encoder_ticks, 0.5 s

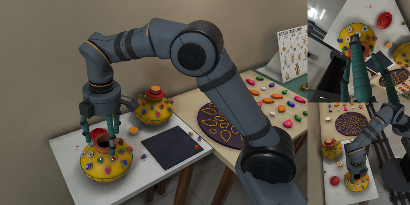R joints 30 -63 37 77 -23 78 -73, 555 155 894, 0 -1 -100, 100 -9 0, 92. Torso joints 666. Base. Camera 69 353 1426, 64 -49 -59, -56 -82 7
2388,1329,2469,2922,1791,2938,1213,92,666,0,0,2048

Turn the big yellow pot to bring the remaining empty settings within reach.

2396,1322,2472,2927,1801,2922,1221,63,666,0,0,2048
